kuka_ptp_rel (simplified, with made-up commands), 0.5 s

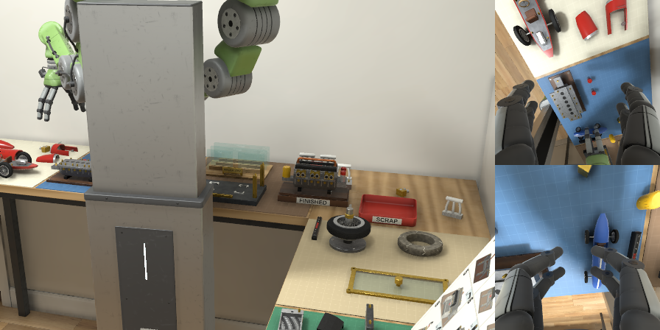R joints -51 31 29 27 146 105 -62, 430 236 66, 0 0 -100, -18 -98 0, 42, tips 18 -29 147, 18 29 147, -18 29 147, -18 -29 147. L joints 38 11 67 31 127 139 -117, 481 507 208, 0 0 -100, 90 -44 0, 126, tips 18 74 147, 18 -74 147, -18 -74 147, -18 74 147. Torso joints 781. Base. Camera -1383 -445 733, 93 16 -34, 17 -99 0

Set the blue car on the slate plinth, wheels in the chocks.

R: PTP_REL {A1 0.28, A2 -17.43, A3 12.73, A4 9.23, A5 -3.16, A6 6.39, A7 -3.47}
R: GRIP(42.0)
